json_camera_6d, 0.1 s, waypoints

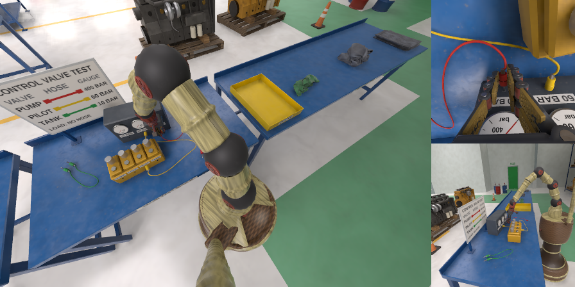R -349 -74 920, -8 29 95, -94 30 -17, 15. Base. Camera 823, 0 -50 -87
{"arm": {"position": [-0.349, -0.074, 0.920], "rotation": [0.336, 0.910, -0.244, -0.938, 0.302, -0.169], "gripper": 0.015}, "base": [0.000, 0.000, 0.000]}

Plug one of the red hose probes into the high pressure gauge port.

{"arm": {"position": [-0.355, -0.088, 0.927], "rotation": [0.353, 0.906, -0.234, -0.931, 0.314, -0.188], "gripper": 0.000}, "base": [0.000, 0.000, 0.000]}
